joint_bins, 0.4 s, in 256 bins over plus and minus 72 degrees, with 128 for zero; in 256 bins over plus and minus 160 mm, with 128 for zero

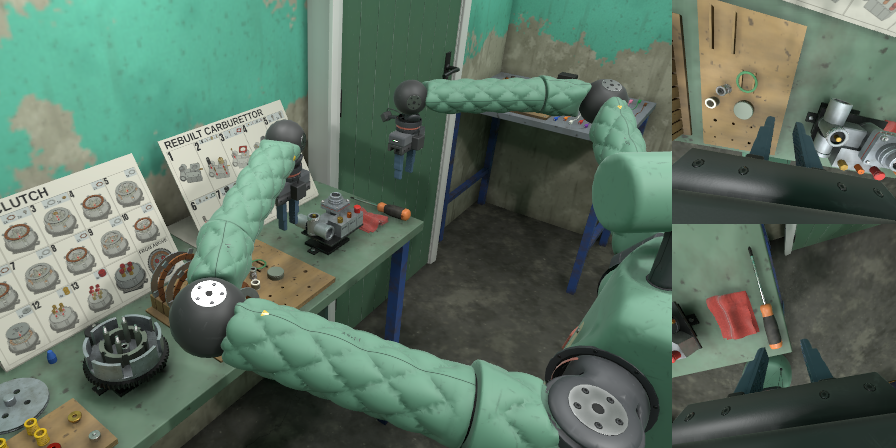R joints 127 58 -118 106 109 -89 -136, 732 -369 972, 0 0 -100, -2 -100 0, 46. L joints 99 26 -85 91 -82 98 -115, 814 13 955, 0 -1 -100, 0 -100 1, 26. Torso joints 450. Base. Camera 49 835 1626, 52 -68 -52, -79 -61 2

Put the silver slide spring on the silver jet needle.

128 128 128 128 128 128 128 106 126 141 126 133 126 126 120 61 128 128 128 128
